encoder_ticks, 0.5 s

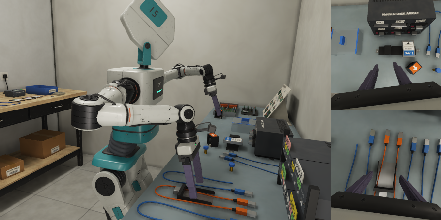R joints 66 87 -72 128 -105 77 48, 384 -373 40, 24 -2 -97, -10 -100 0, 98. L joints 118 74 -104 126 86 -83 -126, 438 312 156, 36 1 -93, 3 -100 0, 54. Torso joints 357. Base. Camera 438 -1158 478, -21 95 -22, 97 22 4
2800,3036,1231,3506,856,2925,2597,98,3386,2885,859,3481,3032,1107,614,54,357,0,0,2048

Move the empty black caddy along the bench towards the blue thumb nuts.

2773,3033,1214,3502,824,2888,2606,98,3386,2885,859,3481,3032,1107,614,54,357,0,0,2048
